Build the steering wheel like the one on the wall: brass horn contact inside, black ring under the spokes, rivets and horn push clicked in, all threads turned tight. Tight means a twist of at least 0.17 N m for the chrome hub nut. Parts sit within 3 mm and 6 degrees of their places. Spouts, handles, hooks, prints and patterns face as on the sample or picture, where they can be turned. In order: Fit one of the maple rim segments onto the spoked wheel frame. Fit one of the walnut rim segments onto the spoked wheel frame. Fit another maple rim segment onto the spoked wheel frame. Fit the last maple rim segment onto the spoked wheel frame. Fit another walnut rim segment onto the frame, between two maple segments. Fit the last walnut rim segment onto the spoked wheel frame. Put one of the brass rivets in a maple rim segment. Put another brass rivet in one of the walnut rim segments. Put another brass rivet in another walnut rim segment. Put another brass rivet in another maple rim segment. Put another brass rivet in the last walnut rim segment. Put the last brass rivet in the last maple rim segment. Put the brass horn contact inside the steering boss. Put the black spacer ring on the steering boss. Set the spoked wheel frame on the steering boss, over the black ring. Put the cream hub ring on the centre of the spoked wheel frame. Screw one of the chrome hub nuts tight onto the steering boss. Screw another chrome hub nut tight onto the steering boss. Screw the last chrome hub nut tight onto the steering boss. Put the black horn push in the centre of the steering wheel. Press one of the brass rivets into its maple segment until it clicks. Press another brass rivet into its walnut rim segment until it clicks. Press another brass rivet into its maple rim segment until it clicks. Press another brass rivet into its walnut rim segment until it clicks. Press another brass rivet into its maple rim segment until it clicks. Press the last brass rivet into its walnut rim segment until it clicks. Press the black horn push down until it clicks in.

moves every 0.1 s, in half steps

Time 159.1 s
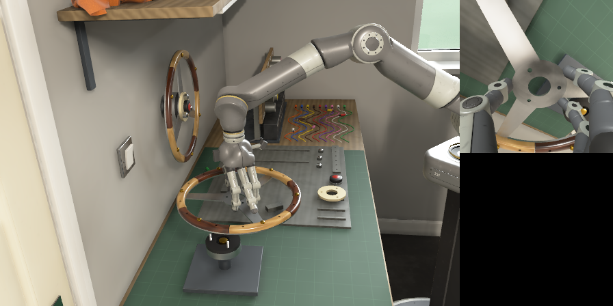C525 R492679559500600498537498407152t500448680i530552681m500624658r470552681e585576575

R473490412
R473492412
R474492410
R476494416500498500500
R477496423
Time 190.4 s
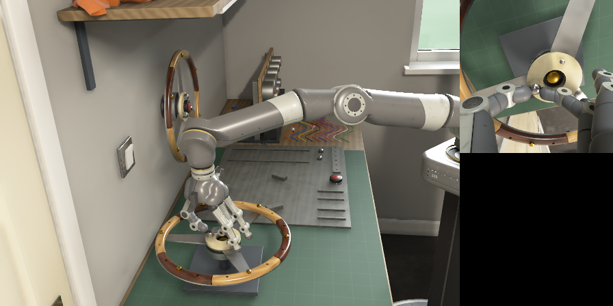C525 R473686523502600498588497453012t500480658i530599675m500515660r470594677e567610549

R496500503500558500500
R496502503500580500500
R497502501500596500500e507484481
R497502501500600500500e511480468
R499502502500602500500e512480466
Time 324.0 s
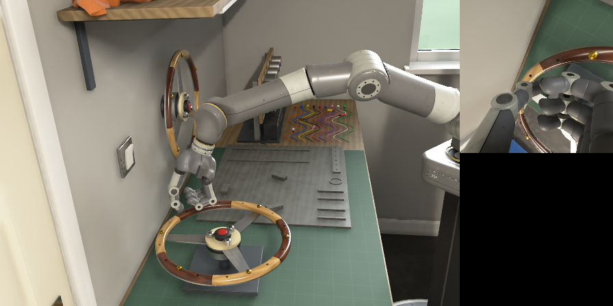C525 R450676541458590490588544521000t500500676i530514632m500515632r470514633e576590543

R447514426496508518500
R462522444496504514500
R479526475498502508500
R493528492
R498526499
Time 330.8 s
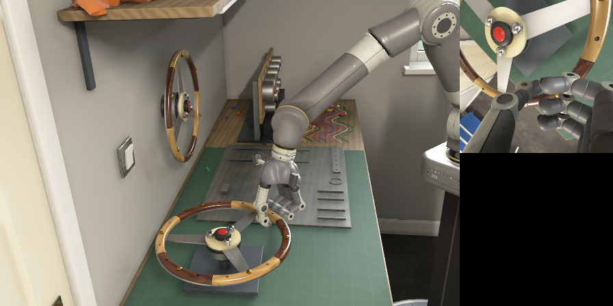C525 R509675519475596484580529552000t500500677i530514632m500515632r470514633e611554536

R379500518500508500500
R384502516499508502500
R402510516499508502500
R425520513499506502500
R457526506
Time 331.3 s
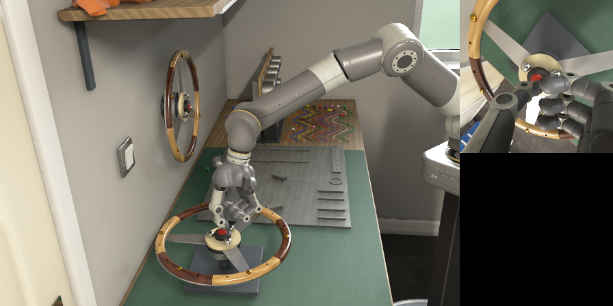C525 R483679523475596486584529547000t500500676i530514632m500515632r470514633e591571534

R487526500
R501526498
R504530500
R504532500
hold
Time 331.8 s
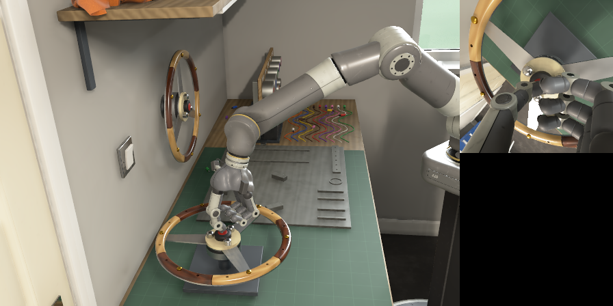C525 R482681523473595485583531547000t500501674i530514632m500515632r470514633e589573534

Rt500498502
hold
R504526500
R504510500t500498503
R504488500
R506460501
R516432503501500498500e525468508
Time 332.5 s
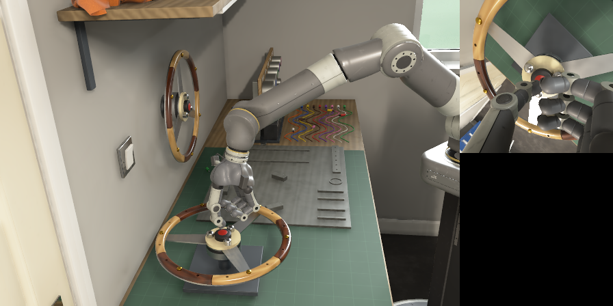C525 R483675523474596485583530547000t500499677i530514632m500515632r470514633e591571534

R546430511506500492500t500501499e538458505
R570440516510500485500e545454499
R580452518511500481500
R582462519511500481500
R566474516508500484500
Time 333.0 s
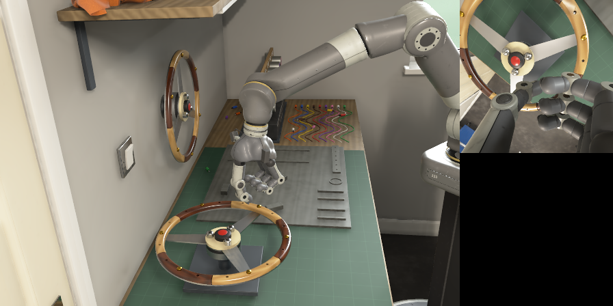C525 R502661528487599493586515549000t500500676i530514632m500515632r470514633e603560534

R544484510505500489500
R522494506503500493500
hold
hold
hold
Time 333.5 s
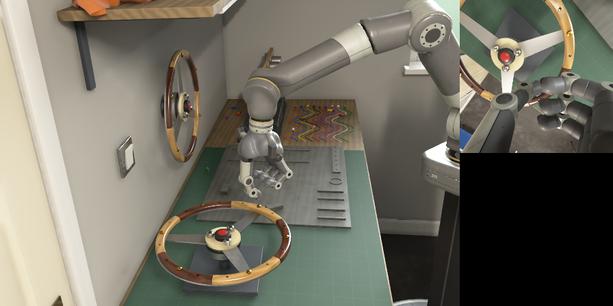C525 R506659529491599495587510549000t500500676i530514632m500515632r470514633e606558534

Rt500495502i500501505m500501505r500501504
Rt500473508i500512525m500511526r500512525
Rt500441509i500541544m500540545r500541544
Rt500426502i500561539m500560539r500560539
Rt500432493i500562519m500562518r500562519
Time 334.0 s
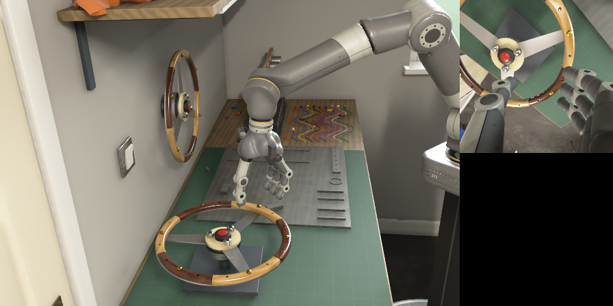C525 R506659529491599495587510549099t500441686i530563680m500563680r470563679e606558534

Rt500455489r500539502
Ri500517498
Rm500505499
Rt500496498
hold
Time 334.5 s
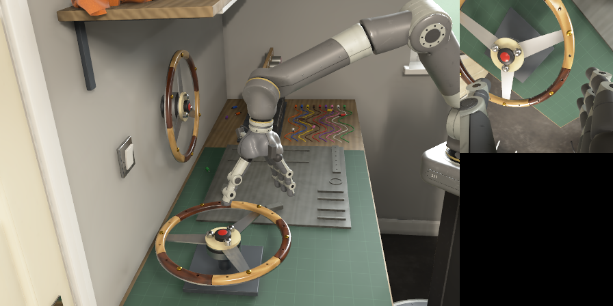C525 R506659529491599495587510549152t500408676i530590679m500590678r470590678e606558534

Rr500501500
hold
hold
hold
hold
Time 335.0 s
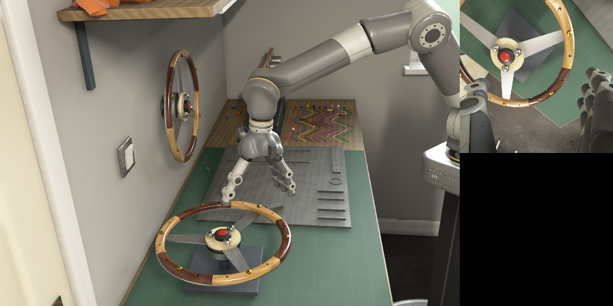C525 R506659529491599495587510549152t500407676i530590679m500591678r470591678e606558534

hold
hold
hold
hold
hold
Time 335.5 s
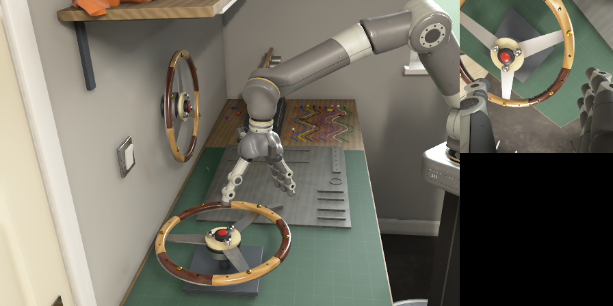C525 R506659529491599495587510549152t500407676i530590679m500591678r470591678e606558534

done
